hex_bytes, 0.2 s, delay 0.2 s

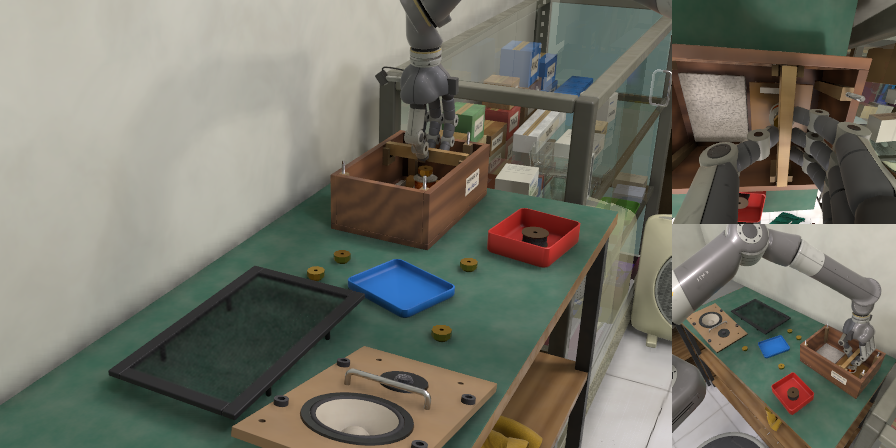R 174 570 1627, 5 100 6, 49 -7 87, 11, tips 0 -17 174, 30 17 177, 0 17 177, -30 17 177. Base. Camera 683, 0 41 91, 100 1 0

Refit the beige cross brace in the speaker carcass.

7FF800804800800800FFF8007E680C80080080080080080080080280D800800800
